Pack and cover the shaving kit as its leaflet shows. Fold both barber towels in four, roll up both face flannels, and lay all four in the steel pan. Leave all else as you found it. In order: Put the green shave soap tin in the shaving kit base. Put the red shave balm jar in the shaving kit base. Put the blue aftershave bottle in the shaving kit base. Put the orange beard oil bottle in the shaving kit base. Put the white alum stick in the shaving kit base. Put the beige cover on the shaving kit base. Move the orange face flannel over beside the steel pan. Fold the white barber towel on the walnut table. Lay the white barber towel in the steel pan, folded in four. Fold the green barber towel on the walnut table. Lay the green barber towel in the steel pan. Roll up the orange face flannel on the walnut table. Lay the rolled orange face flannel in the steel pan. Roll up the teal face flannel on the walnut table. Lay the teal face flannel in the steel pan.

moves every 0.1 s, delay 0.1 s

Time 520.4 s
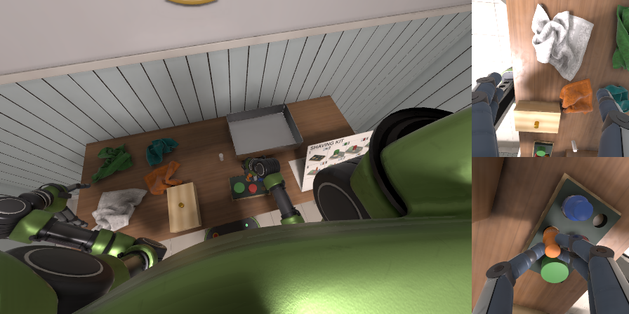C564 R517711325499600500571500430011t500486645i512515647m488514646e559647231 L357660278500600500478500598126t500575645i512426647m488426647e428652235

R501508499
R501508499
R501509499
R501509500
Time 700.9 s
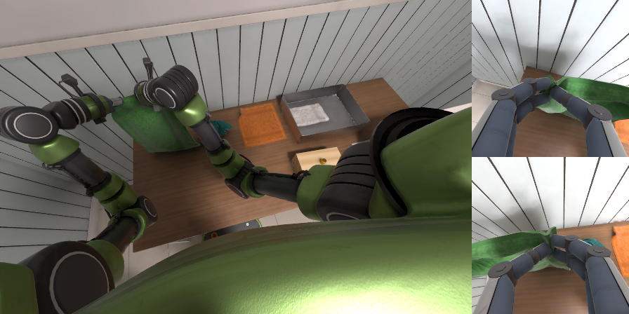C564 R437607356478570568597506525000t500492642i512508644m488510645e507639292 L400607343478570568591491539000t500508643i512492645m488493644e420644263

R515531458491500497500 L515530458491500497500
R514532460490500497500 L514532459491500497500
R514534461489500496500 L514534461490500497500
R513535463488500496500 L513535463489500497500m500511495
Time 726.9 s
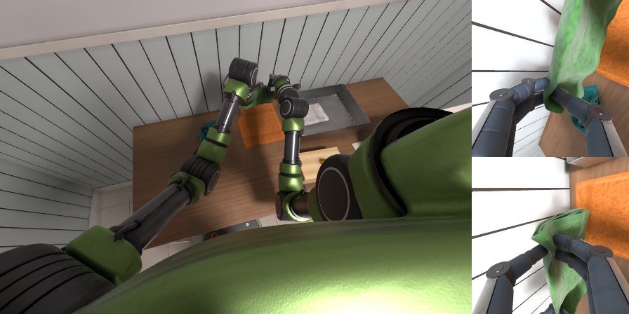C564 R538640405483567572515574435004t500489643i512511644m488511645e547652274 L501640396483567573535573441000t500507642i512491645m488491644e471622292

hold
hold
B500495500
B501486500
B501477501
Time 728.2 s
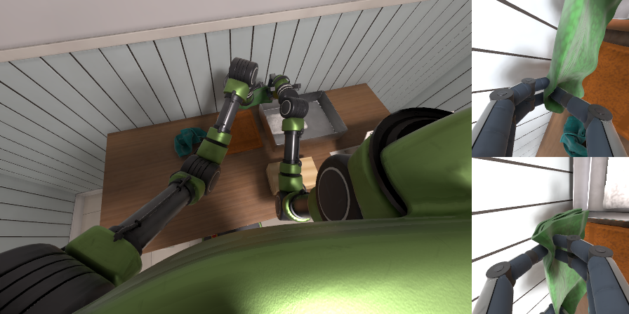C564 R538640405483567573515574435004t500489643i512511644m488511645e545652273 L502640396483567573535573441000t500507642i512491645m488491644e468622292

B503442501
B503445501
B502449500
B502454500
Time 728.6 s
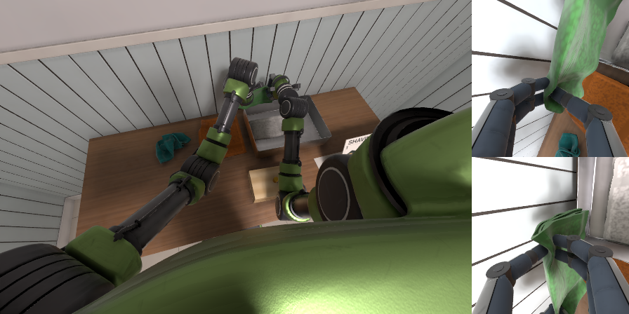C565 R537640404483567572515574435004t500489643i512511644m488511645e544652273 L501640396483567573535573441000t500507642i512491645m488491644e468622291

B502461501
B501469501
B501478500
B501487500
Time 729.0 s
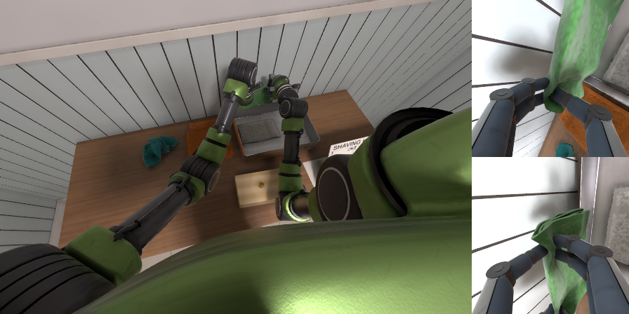C565 R537640404483567572515574435004t500489643i512511644m488511645e546652274 L500640396483567573535573441000t500507642i512491645m488491644e469622292

hold
hold
hold
hold
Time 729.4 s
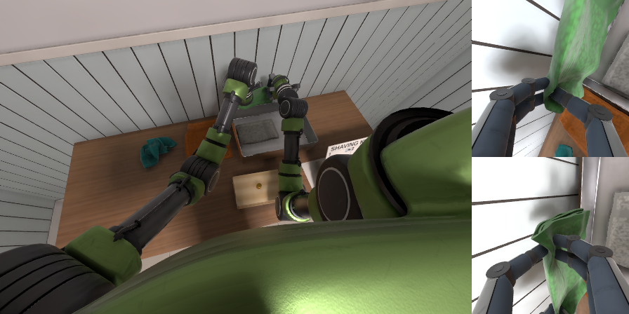C564 R537640404483567572515574435004t500489643i512511644m488511645e548653274 L501640396483567573535573441000t500507642i512491645m488491644e471622293

hold
hold
R500499499
hold
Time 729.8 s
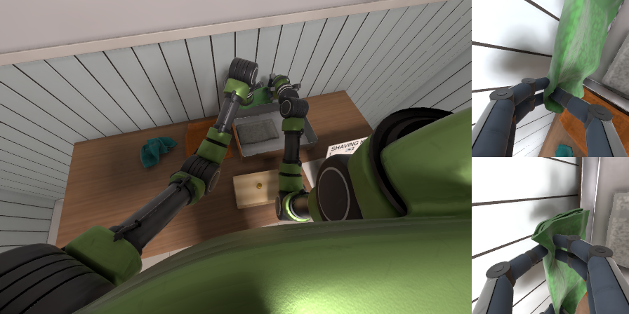C565 R538640405483567572515574435004t500489643i512511644m488511645e547652274 L501640396483567573535573441000t500507642i512491645m488491644e471622293

hold
hold
hold
hold
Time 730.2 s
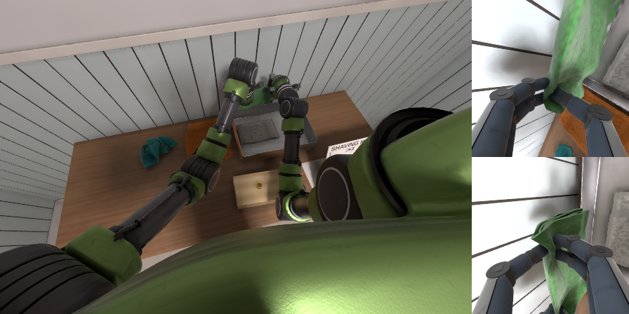C564 R538640405483567572515574435004t500489643i512511644m488511645e547652274 L501640396483567573535573441000t500507642i512491645m488491644e471622293

hold
hold
hold
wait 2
R500500498 L500500498
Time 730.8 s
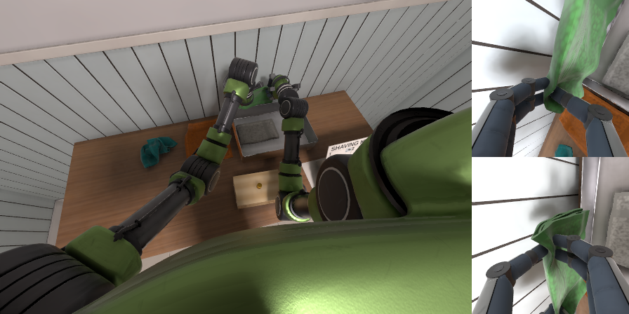C564 R538640405483567572515574435004t500489643i512511644m488511645e547652274 L501640396483567573535573441000t500507642i512491645m488491644e471622293

R502502499499500500500 L502502499499501501500
R506505499496500499500 L506506499498502502500
R511509500494501499500 L510509500497504502500
R515514501491501498500 L514514501496505503500
R517518501490501498500 L517518502495506504500
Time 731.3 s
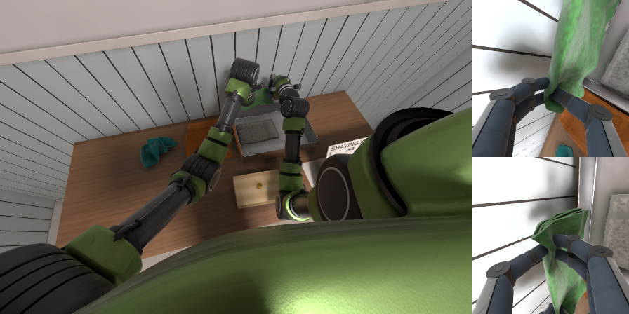C564 R539641405484569570516572433004t500490643i512511644m488511645e548652275 L503641396483568572533572439000t500507642i512491645m488491644e472621293

R517520502489501498500 L516522502494506504500
R515523501490501498500i500488495m500487495 L514524501494506504500
R511526501491500498500 L509527501495505503500
R507528501493500498500 L505528501496504502500
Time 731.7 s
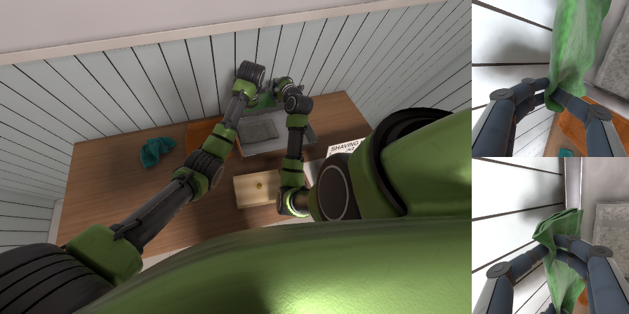C565 R544648405486577562516564425004t500490643i512511645m488512645e548652278 L508648397485571568526570433000t500507642i512491645m488491644e475617295

R503529501494500498500 L502529501496503501500
R501530501495500499500 L500530500496502501500
R500530501495500499500 L500531500496502501500
R500530500496500499500 L500531499497502501500
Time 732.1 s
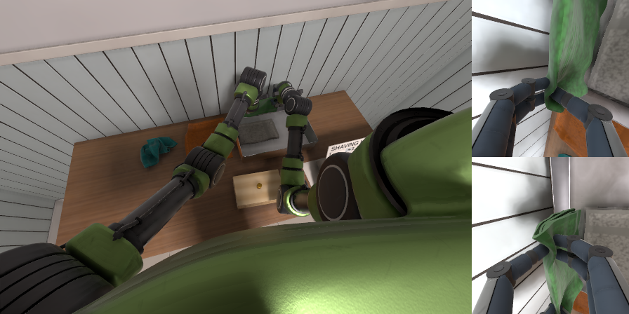C564 R546659406487582556518557420004t500490642i512511645m488512645e548652279 L510659398486574565522567429000t500508642i512491645m488491644e476615297

R501529498496501499500 L500529497497502501500
R501528494496501499500 L500527493498502501500
R503525488496500499500 L501525487498502501500
R503523482497500499500 L503523481499502501500
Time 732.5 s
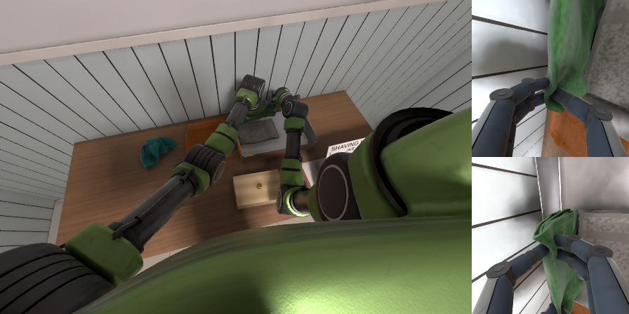C565 R547667406488584553518554418004t500490642i512511645m488512645e548652278 L510667398486576563520565427000t500508642i512491645m488491644e476614297

R505521477497500499500 L504521477499502501500
R505520475 L504520475500502501500
R505519475498500499500 L504520474
R505520475497500500500 L504520474500501501500
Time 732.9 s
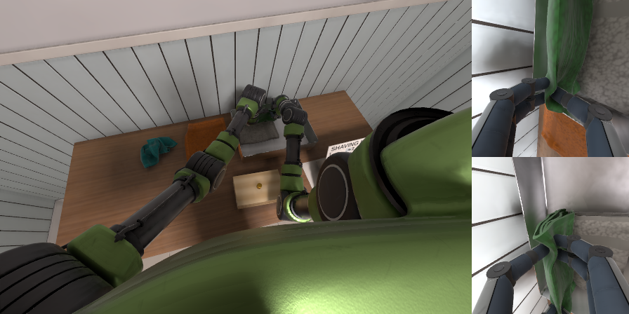C564 R548675399489586550519551416004t500490642i512511645m488512645e548653271 L512675391486577563518564425000t500508642i512491645m488491644e475621291

R505520475 L504520474
R505520475497500500500 L505520475
R505521475498500499500 L504521475
R505521476497500499500 L504521475501500501500
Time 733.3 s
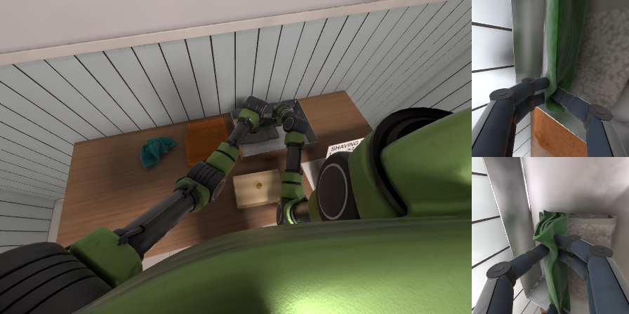C564 R550682392489588547519548415004t500490642i512511645m488512645e547653264 L513682383486577563517564425000t500508642i512491645m488491644e475627286

R505521477 L504522476
R505521477497501499500 L504522476502500501500
R504520480 L503520479502500500500
R503517482498500499500 L503517482502500500500
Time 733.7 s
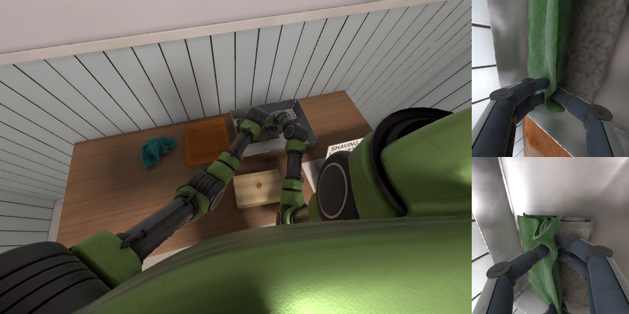C564 R551688385490589545519546413004t500491642i512511645m488512645e546653260 L515688377485576564516565426000t500508642i512491645m488491644e474631281

R502512487 L502513486
R502508491499500500500 L501508490
L500505494501500500500
hold
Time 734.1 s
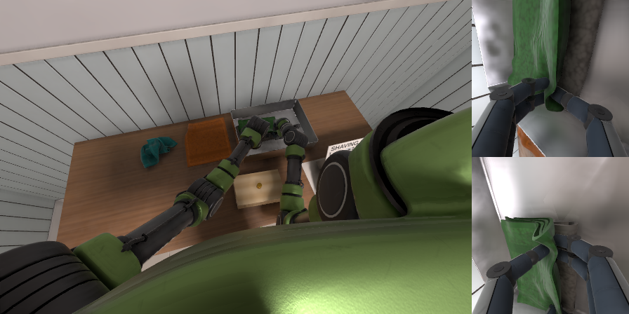C564 R552693381490590543520544413004t500491642i512512645m488512645e546653256 L516693373485575565516566427000t500508642i512491645m488491644e473634277

R500500498 L499500498
hold
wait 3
Rt500511495i500489495m500488495 Lt500489495i500510496m500509496
Rt500503499i500496498m500495498 Lt500498499i500503499m500502499
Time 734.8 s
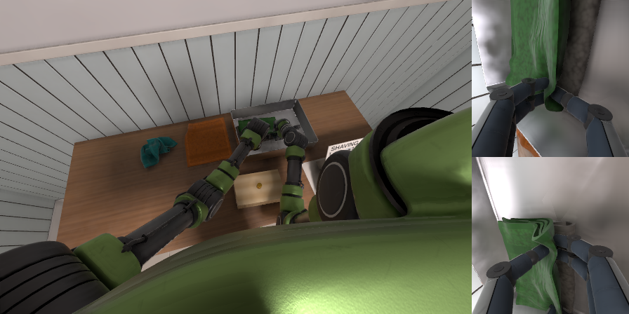C564 R552693380490590543519544412005t500490642i512512645m488512645e546653256 L516693372485574565516567428000t500508642i512490645m488491645e473634276

Rt500495503i500502501m500502501 Lt500507502i500496501m500495501
Rt500493503i500504501m500504501 Lt500509503i500494502m500493502
Rt500493503i500504501 Lt500509503i500493502m500493502
Rt500494502i500503501m500502500 Lt500507502i500494501
Rt500493501i500504500m500504500 Lt500505501i500495500m500496500
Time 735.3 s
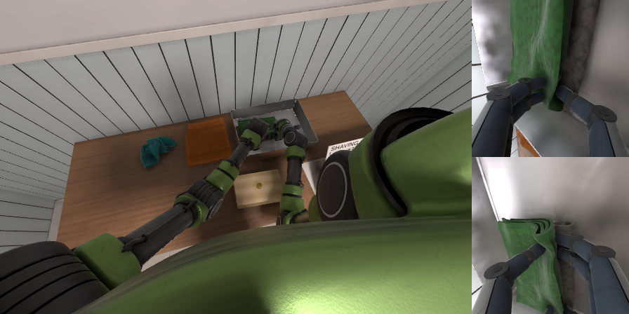C564 R552693381490590543519544412016t500483646i512516647m488516647e546653256 L516693372485574565516567427017t500518645i512484647m488484647e473634276

R499498499t500498500i500501500m500501500 L500498499t500501500i500499500m500499500
R499497498t500497500i500504500m500504500 L500497498t500503500i500496500m500496500
R499496498t500500499i500501500m500501500 L500496498t500501500i500499500m500499500
Rt500496500i500505500m500505500 Lt500505500i500494500m500494500
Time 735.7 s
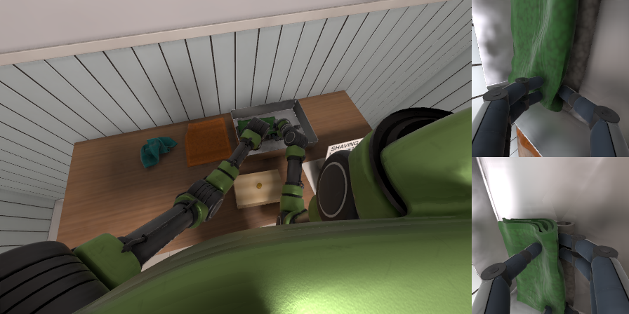C564 R552693380490590543519544412023t500479646i512519647m488519647e546653256 L516693372485574565516567427023t500521646i512481647m488481647e473634276

R500496498t500499500i500501500m500501500 L500496498t500501500i500499500m500499500
R500496498t500494500i500506500m500506500 Lt500506500i500494500m500494500
R500496498 L500496498m500495500
L499497498
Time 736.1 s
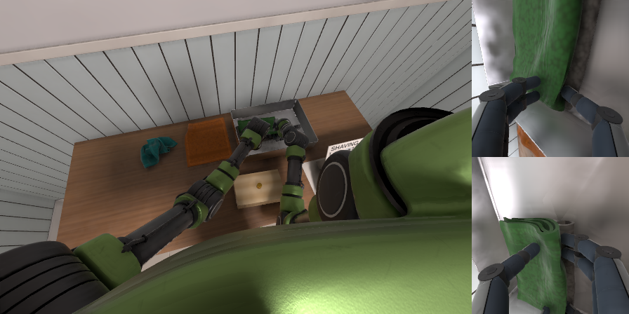C564 R552692380490590543519544412032t500474646i512524647m488524647e546653256 L516692372485574565516567427033t500526646i512476647m488476647e473634276

R500497498 L499497498
R499497498 L499497498
hold
R499498498
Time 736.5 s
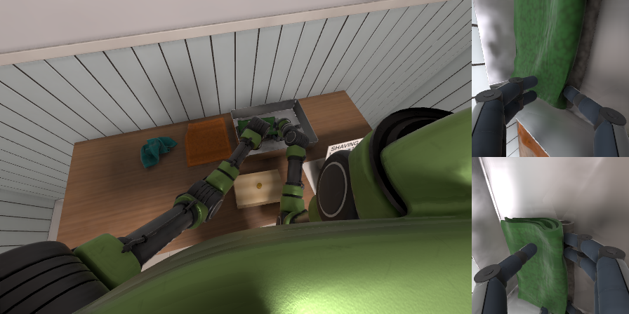C564 R552691380490590543519544412036t500473645i512526647m488526647e546653255 L516691372485574565516567427036t500527646i512474647m488474647e473635276

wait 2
R500497498 L500497498
R500495497 L500495497
R501488495 L501489494
R501481493 L501482492
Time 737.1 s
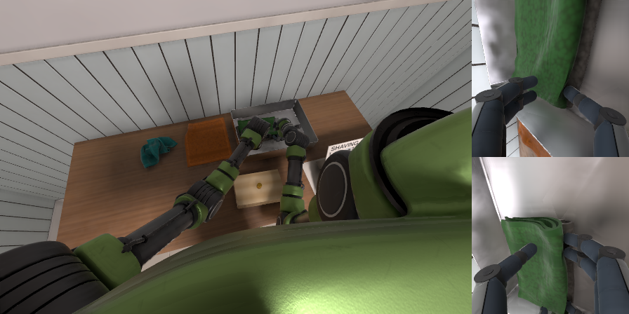C564 R552691379490590543519544412036t500473645i512526647m488526647e545653255 L516691371485574565516567427036t500527646i512474647m488474647e473635275

R500473491 L500474490502500501500
R499468489 L499468489503500501500
R496464489 L496464490505500502500
R495462490 L494463490507500502500
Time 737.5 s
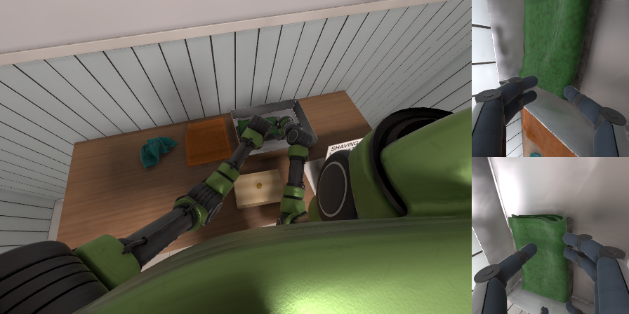C564 R553684377490590543519544412036t500473645i512526647m488526647e545653254 L516684369485573566516568428036t500527646i512474647m488474647e472636274

R493462492 L492462491508500503500
R492462493 L492463492509500503500
R492465493 L493466493508500503500
R493469494 L494470494508500502500
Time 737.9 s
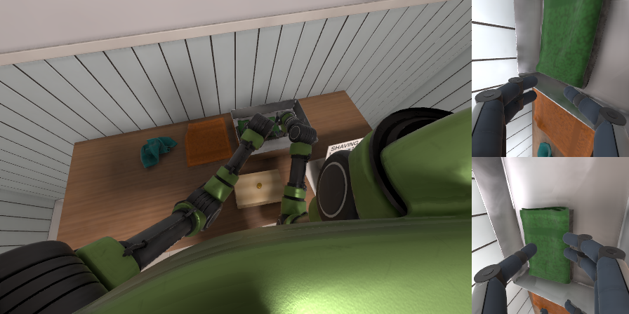C564 R551671375490590543519544412036t500473645i512526647m488526647e545653254 L514671366483567572514574435036t500527646i512474647m488474647e471639269

R495477495 L495478495506500502500
R496485496 L496485496
R498492497
hold
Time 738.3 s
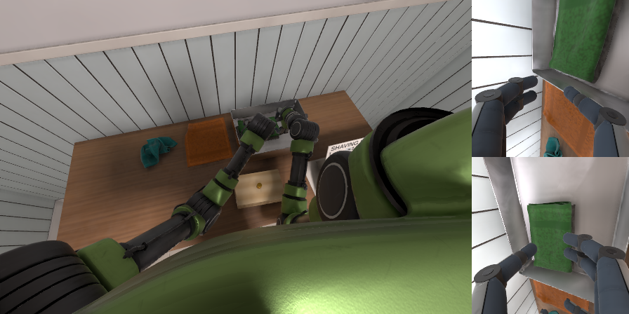C564 R549665374490590543519544412036t500473645i512526647m488526647e546653254 L513665365482562576512578439036t500527646i512474647m488474647e470640267

hold
hold
R500499499500499499500 L500499499500501500500
R501499500500498497500 L501499499500502500500
R503499501501497494500 L502498500500505501500
